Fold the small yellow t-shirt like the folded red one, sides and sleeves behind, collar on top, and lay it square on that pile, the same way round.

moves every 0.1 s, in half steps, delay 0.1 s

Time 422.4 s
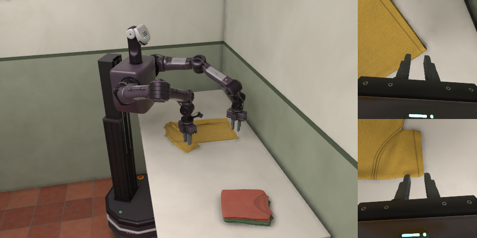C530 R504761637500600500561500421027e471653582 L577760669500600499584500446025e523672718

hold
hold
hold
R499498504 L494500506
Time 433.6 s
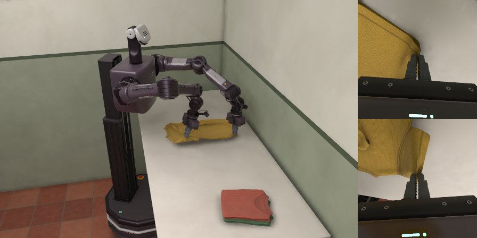C530 R502755646473596500542512410003e480655592 L577769672500600500560500420003e524674720

R494480525498514512500e512486527 L495494509500520500500
R493482527497514510500e511478533 L494494511500520500500
R493486527494512506500e513486531 L494494511500520500500
R493488529494512506500 L494494511500522500500
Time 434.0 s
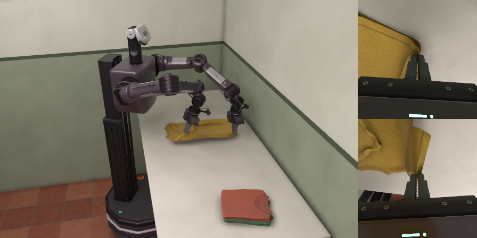C530 R501751651465594502531513406003e482652597 L576768674500600500547500412003e524672722

R492488531492512506500 L494494511500522500500
R492490531488510505500e518490543 L494496513500522500500
R492492533488510505500e515482551 L493496515500524500500
R492494533489510503500e513488546 L493496515498524499500e503504511
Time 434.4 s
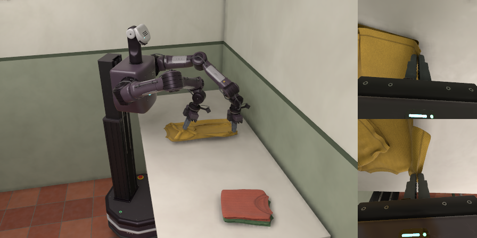C530 R500748658461592498522507403003e485651604 L575767676500600500531500405003e524669725

R492494533489512501500 L494496513498524499500e504508514
R492496533491512501500 L496498513500524500500e503508509
R492502531494514498500 L494498513500526500500
R492506531495514496500 L495500515500526500500
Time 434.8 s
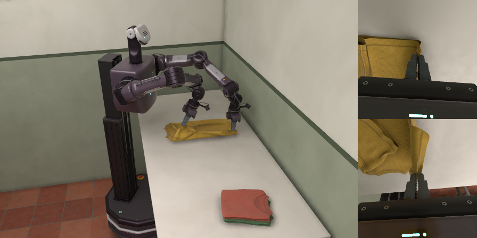C530 R498748666460591495513500401003e488649612 L575766679500600500513500401003e525669729

R492512531494514492500 L496498513500526500500
R492516531495516490500 L494500513500528500500e502506507
R490520531495516488500 L493502515501528498500e502506507
R492524531498516487500 L493504515502528501500e501502504
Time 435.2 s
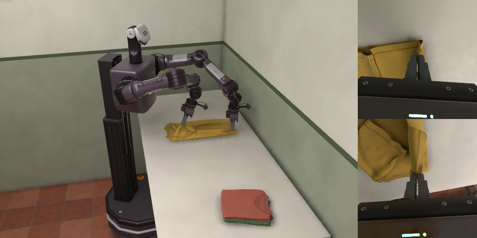C530 R497751672465593495501495400003e490652615 L574767682500600499492499400003e525668732

R492526531498516487500 L495502515500528500500e501500504
R492524531496516486500 L494502513500528500500e501504509
R492522531496516486500 L494502513500528500500e502510507
R492520531498516487500 L494502513500526500500e502508507
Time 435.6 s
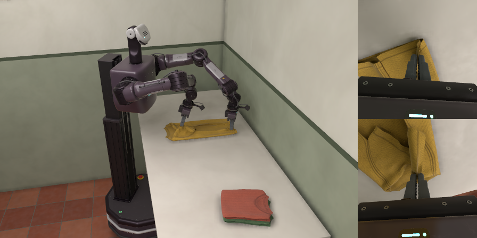C530 R496756680474596496489493401003e492656618 L573768685500600500470500404003e526667735

R493522529500516487500 L494504513500526500500
R493522529500516487500 L494504511500526500500
R493520527499516485500 L496504511500524500500
R493520527499516485500 L494504511500524500500e502512507
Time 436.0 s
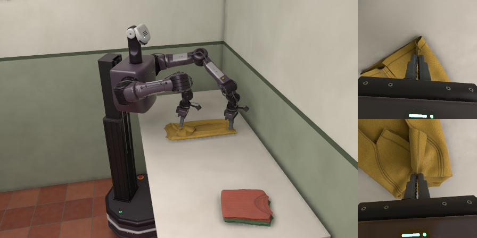C530 R495761686483599498476494403003e494660621 L573769687500600500452500412003e526667738

R494518525500514487500 L494502511500522500500e502512507
R495516522501512490500 L495504509501518498500e501508503
R495512515501510492500 L496502505501514498500
R494510511500508494500 L495502503500510500500
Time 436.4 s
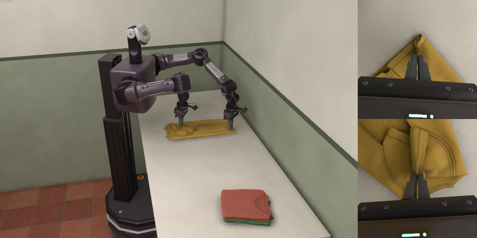C530 R494765692492600499465496406003e495663626 L572770690500600500439500421003e526668740

R498506508502506494500 L497500503500506500500
R499504504 L497500503500504500500
hold
hold
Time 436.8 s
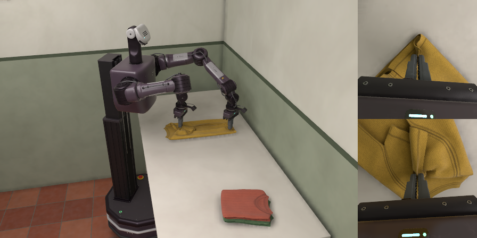C530 R494767693495600500462498408003e496665627 L572770690500600500435500424003e526668741

hold
hold
hold
R497500497 L497498495
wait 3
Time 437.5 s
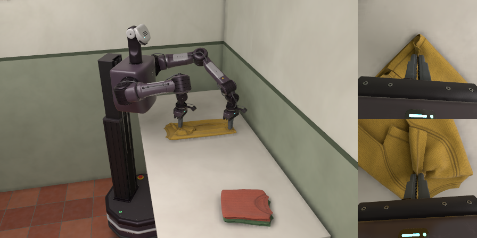C530 R494767693495600500462498407003e496665627 L572770690500600500436500424003e526668740

R497498503 L497498503
R496498505 L496498505
R496498507 L498498508
R498498508500500500511 L498498508500500500511
R499498508 L500496506
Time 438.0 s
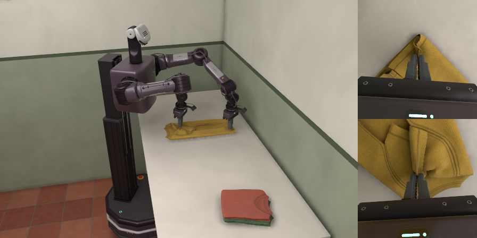C530 R493767694495600500462498407003e496665628 L572770691500600500436500424003e526668741

R500498506500500500519 L502496507500500500519
R500498506 L502498507
R500500506500500500521 L503498505500500500508
R500500506 L501498504
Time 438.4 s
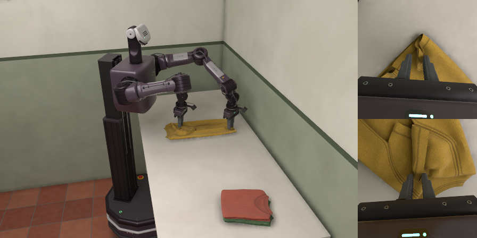C530 R494767696495600499462497407022e496665630 L573770693500600499436500423022e526668742

R501498504501500498508 L501498504500500500508
R501496504 L501498504
R501498504 L501496503
L501498503
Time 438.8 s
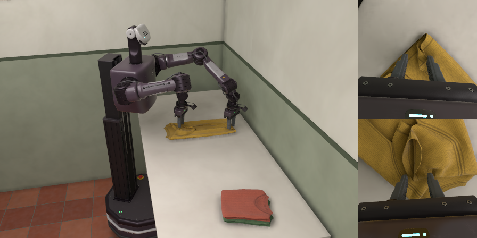C530 R494767697495600500462498407038e496665631 L574770694500600499436499424038e526668743

hold
R498498499
hold
L496498499503500499500
R496498499 L498498499503500497500
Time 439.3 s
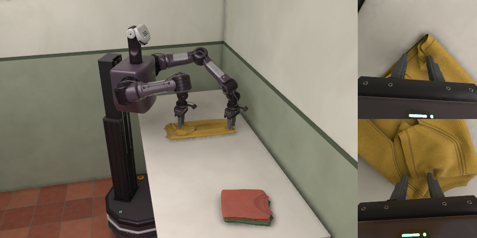C530 R495767698495600500462498407038e496665632 L574770694500600499436499423038e526668743

R496496499500502500500 L501500503504500495500
R498490499 L503502505504500495500
R498486499500502500500 L506500506504500495500
R499484497501504498500 L506500506504500493500
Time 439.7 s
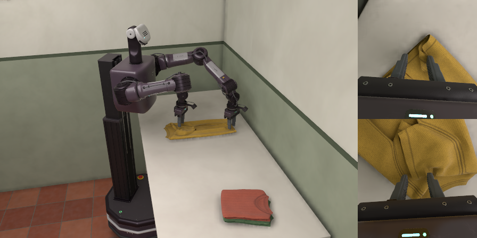C530 R495766698495600500461498408038e496665632 L575771695503600502436503423038e526668742

R499482496501504498500 L506498506504502493500
R500478494499504497500 L506496506504502495500e502510494
R500478494499504497500 L508496507504500495500e503516499
R500478494500506500500 L508498509506498494500e502514494
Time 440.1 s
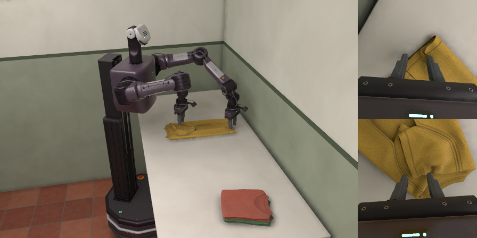C530 R495762697496600500459498409038e495663630 L577770696507600505435508424038e526668742

R501480492500506500500 L506498506506500494500e501512496
R501480490501504498500 L507498504504500495500e501510496
R502480488501504498500 L508498507504500495500e501504492
R502482486501506498500 L508498509504500495500
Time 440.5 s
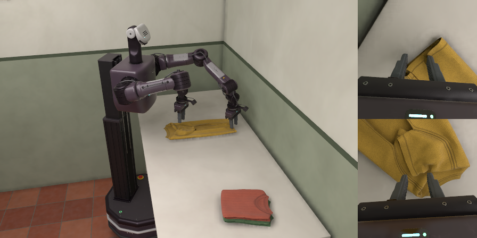C530 R496757696497600500455499411038e495660628 L579770698511599508436513424038e526670742

R502482486501506498500 L506496506504500493500
R502484486501504498500 L506496506504500493500
R503484484499504497500 L506496506504500495500
R504484480499506497500e492482485 L506488506
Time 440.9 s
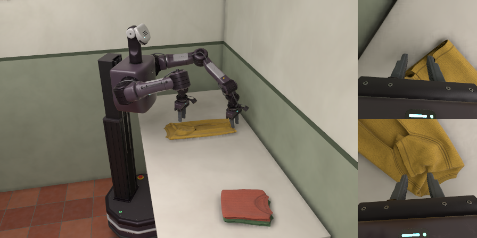C530 R497754693498600500452500412038e494658624 L582770700515598511437519425038e526669742

R504486480e490478484 L506478506
R504488480500504500500e490478486 L503468505
R504490482500506500500e490478486 L501464503
R503492484501504498500 L501460503
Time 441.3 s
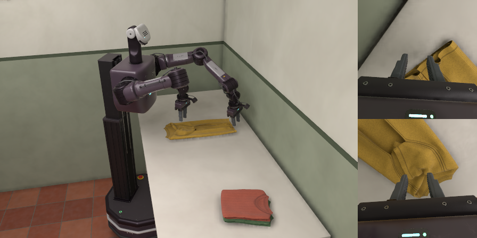C530 R498751689499600500449500414038e492654621 L583766701516598512437520425038e526667743

R502492488501502498500 L501456503
R501494492 L499458502
R500498494 L500466500
L499480502
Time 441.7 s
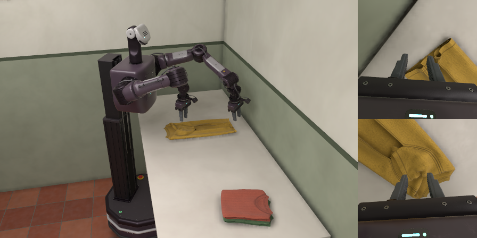C530 R499749686500600500447500415038e491652619 L584758702516598512437520425038e525663744

hold
R498498499
hold
B500500501
L496498499 B499498508
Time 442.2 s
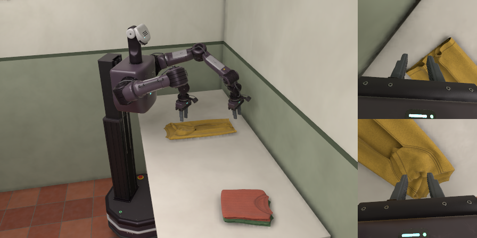C530 R499749686500600500447500415038e491652618 L585755702516598512437520425038e525662744

B496494523
B494490539
B492486552
B491484561
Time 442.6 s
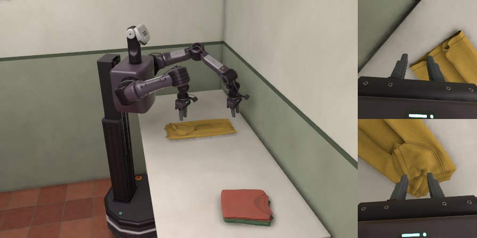C530 R498750689500600500453500412038e493652621 L582756711515598513442520421038e519662749

B490482567
B490482569
B490482566
B491484560
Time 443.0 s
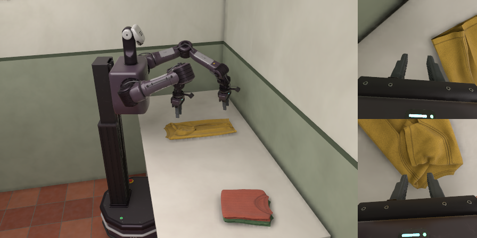C530 R491749698500600500471500404038e500652631 L569755736513598516459520411038e500662761

B493487550
B495491537
B497495522
hold
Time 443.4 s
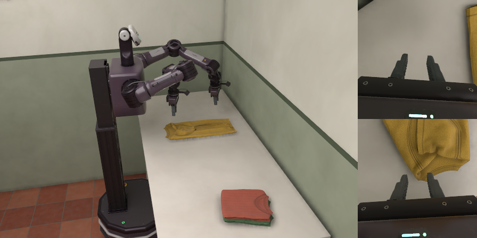C530 R484749704500600500486500401038e504652639 L555755754510598518473520406038e484662768

hold
hold
hold
hold
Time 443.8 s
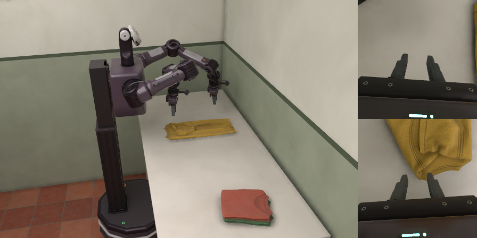C530 R484750705500600500488500401038e504652640 L554756755510598518474520405038e482662768

R500498494 L497498497500498500500
R506498489500502500500 L499498496500496500500
R514498481500506500500 L500498494498492499500
R520496475502508501500 L500496494498488499500
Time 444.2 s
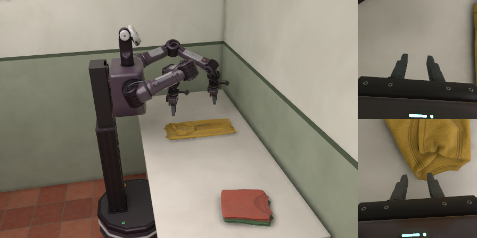C530 R484749704500600500487500401038e504652639 L554755755509598518476520405038e483662768

R527496467502510501500 L501496492498484499500
R534494460502512501500 L504496489498482499500
R544494455501514503500 L504496487496478501500
R551494453501518503500 L504496487496472501500
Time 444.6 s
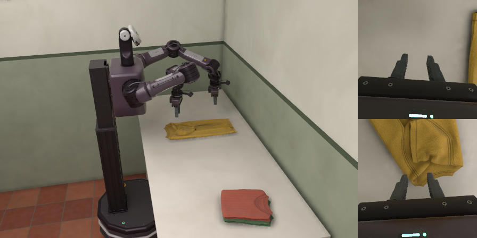C530 R491749698500600501479501402038e506652630 L555755754508598517487518402038e484663766

R557496453502520501500 L505498485496470501500
R561496454502520501500 L505496483496468501500
R562496457500520500500 L504496482496468501500
R562496463499520502500e496502467 L504498482494468498500e513508471
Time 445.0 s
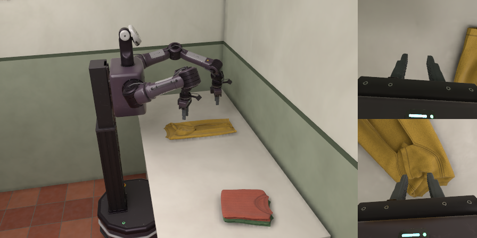C530 R504748688498600503465502406038e506653616 L557755750503599514509514401038e486665762

R562498469501522503500e496500473 L504500482494468498500e512506468
R562500471502522501497 L505498483496468501497e511510464
R562500476502520501500 L505498483496468501497
R561500479502520501500 L504500480494468500500
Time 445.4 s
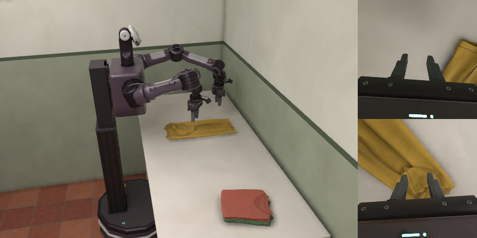C530 R518748680497600504451502413038e505653609 L559755747500599511533510406038e488666756

R560502483502520501500 L502502480494468500500
R559504487502520501500 L504502482496466499500e510512463
R558504489502520501500 L504502482496466499500
R557506493502522501500 L504502480494468500500
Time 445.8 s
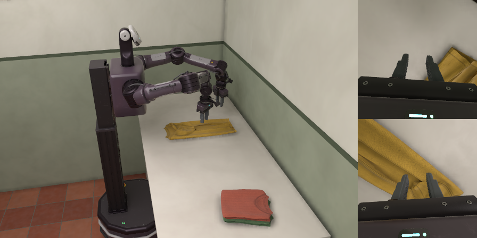C530 R532748677497600506438502422035e505655608 L561755742498600507556507417035e490669751

R556506497502522501500 L502504480494468500500e507516464
R555508499501520503500 L502504480496468501500e508510467
R552508502501520503500 L502502482496468499500
R549508503500520500500 L502504480494468498500
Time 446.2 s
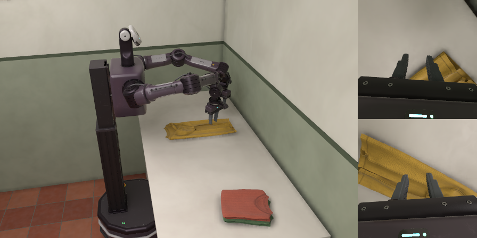C530 R545750676496600508426502433035e507658611 L563756738497600502575504434035e491671745

R546510506500520500500 L502506480494468500500e508520469
R546510508502522501500 L501506477494468500500e505518470
R546512508502522501500 L501506477496468501500e504512474
R543514511502520501500 L500506479496468501500e503512476
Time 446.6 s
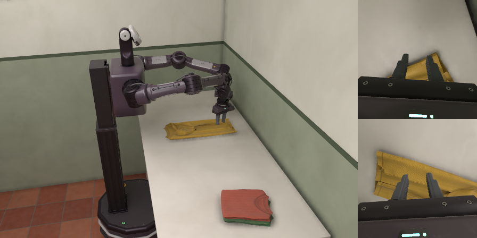C530 R556752677496600509416501445035e509662618 L565757733497600497589501454035e492673741

R538514512502520501500 L500506479494468498500e502522480
R536514513502520501497 L501508477494468498497e503526478
R533516515502520501500 L498510479496468501497e499522477
R531516516502522501500 L499508477496468501497e499514483
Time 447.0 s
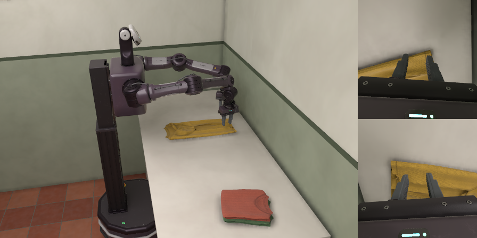C530 R566756680496599511409501459035e510667627 L567759728498600493597500477035e492676738

R526516517502520501500 L501508477494468500500e502514486
R520516515502518501500 L498508479494472498500e497524482
R515514513500516500500 L497506482496476499500e500518485
R509512511501514498500 L496506486496478499500e499508497
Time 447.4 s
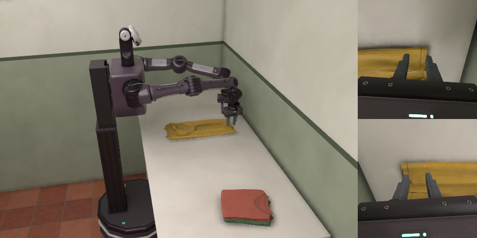C530 R572760683496599513404500474032e510673638 L569761723500599489600500501032e492679735

R504510508501510498500 L495504488498482499500e499506496
R501508504502508501500 L495504490498488499500
R499504502502506501500 L494502492498492499500
R496502501500504500500 L492500498498494499500
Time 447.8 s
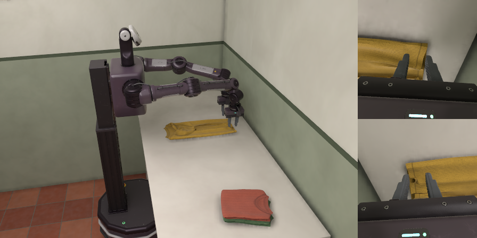C530 R575763686497599514402500482032e509677644 L570763720502599487599500514032e492679735

R494500498
hold
hold
hold
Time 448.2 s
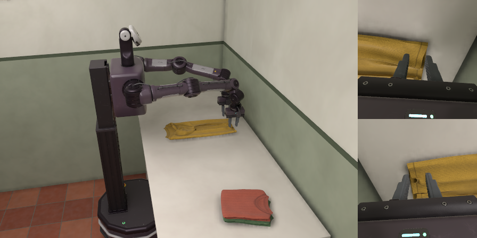C530 R576763686498599514401500483032e508678646 L570763720503599486599500517032e492680735

hold
R490498497
R489498496
R487498496
L492498499
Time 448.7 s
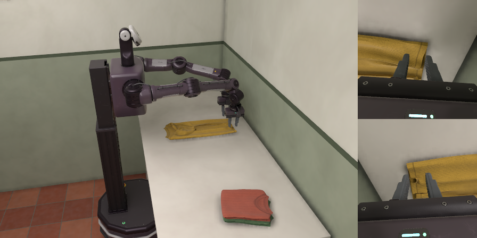C530 R575763686498599514401500483032e508678645 L570763720503599486599500517032e492680735

hold
hold
hold
R492502499 L489500501
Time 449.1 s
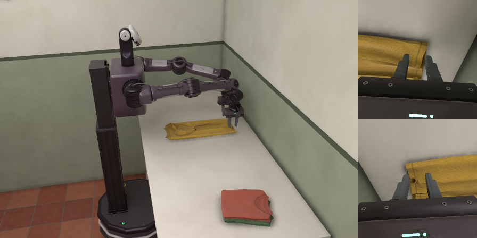C530 R575763686498599514401500483032e509677644 L570763720503599486599500517032e492680735

R492504498 L489502501
R492508498 L489508503
R492512498 L488512505
R492516498 L488516505
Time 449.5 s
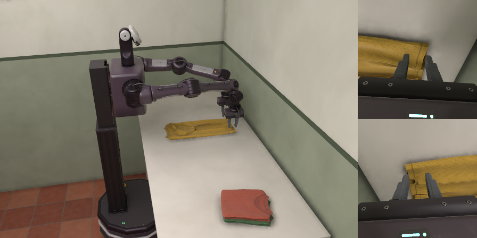C530 R575765686498599514401500483032e509678644 L570765720503599486599500516032e492680736

R492516498 L489516503
R492516498 L487516502
R492516498 L489516503
R492516498 L489516501
